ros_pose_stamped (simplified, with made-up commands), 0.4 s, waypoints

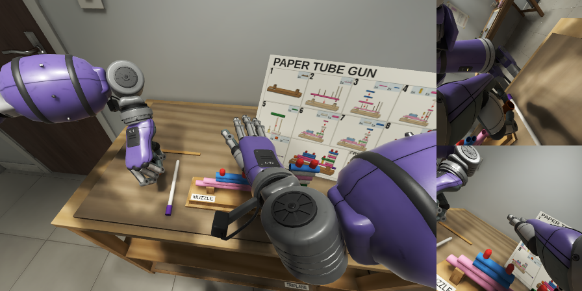R 410 106 125, 36 31 -88, 78 42 47, 29, tips 56 104 75, 27 143 97, 5 153 102, -18 145 98. L 328 284 72, 21 -32 -92, 93 36 8, 7, tips 18 -31 107, 18 -61 108, 7 -45 63, -10 -43 56. Base. Head 28 46. Camera 175 38 433, 61 33 -72, 47 -88 0
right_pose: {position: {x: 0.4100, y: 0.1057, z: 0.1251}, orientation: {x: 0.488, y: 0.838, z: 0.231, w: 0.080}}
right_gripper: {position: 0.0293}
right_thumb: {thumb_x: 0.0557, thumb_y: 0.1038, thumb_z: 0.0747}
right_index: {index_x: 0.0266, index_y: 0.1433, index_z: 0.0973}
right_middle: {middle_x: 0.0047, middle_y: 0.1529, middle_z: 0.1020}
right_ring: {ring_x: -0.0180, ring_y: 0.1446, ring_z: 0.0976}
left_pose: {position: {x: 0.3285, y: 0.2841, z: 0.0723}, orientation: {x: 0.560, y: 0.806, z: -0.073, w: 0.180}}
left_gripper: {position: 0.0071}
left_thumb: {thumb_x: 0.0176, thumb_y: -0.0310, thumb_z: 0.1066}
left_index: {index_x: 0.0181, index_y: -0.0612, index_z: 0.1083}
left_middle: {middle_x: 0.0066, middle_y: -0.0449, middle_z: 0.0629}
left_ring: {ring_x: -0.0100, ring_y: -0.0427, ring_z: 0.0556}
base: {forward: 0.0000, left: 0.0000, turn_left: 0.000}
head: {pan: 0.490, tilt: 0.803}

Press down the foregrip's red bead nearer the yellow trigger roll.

right_pose: {position: {x: 0.4093, y: 0.1054, z: 0.0675}, orientation: {x: 0.485, y: 0.840, z: 0.231, w: 0.078}}
right_gripper: {position: 0.0299}
right_thumb: {thumb_x: 0.0560, thumb_y: 0.1043, thumb_z: 0.0746}
right_index: {index_x: 0.0266, index_y: 0.1434, index_z: 0.0972}
right_middle: {middle_x: 0.0041, middle_y: 0.1525, middle_z: 0.1024}
right_ring: {ring_x: -0.0179, ring_y: 0.1445, ring_z: 0.0977}
left_pose: {position: {x: 0.3283, y: 0.2839, z: 0.0728}, orientation: {x: 0.560, y: 0.806, z: -0.073, w: 0.180}}
left_gripper: {position: 0.0000}
left_thumb: {thumb_x: 0.0178, thumb_y: -0.0351, thumb_z: 0.1044}
left_index: {index_x: 0.0195, index_y: -0.0534, index_z: 0.1044}
left_middle: {middle_x: 0.0066, middle_y: -0.0449, middle_z: 0.0628}
left_ring: {ring_x: -0.0100, ring_y: -0.0428, ring_z: 0.0555}
head: {pan: 0.487, tilt: 0.803}
